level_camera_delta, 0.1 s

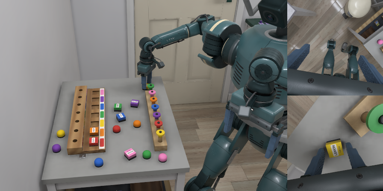R 15 791 1295, 0 100 -2, -45 -2 -89, 48. L 259 511 572, 0 100 0, -64 0 77, 110. Base. Camera 819, 0 55 83, 100 0 0

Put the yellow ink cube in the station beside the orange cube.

R500506500500500500496 L500500500 B500500500
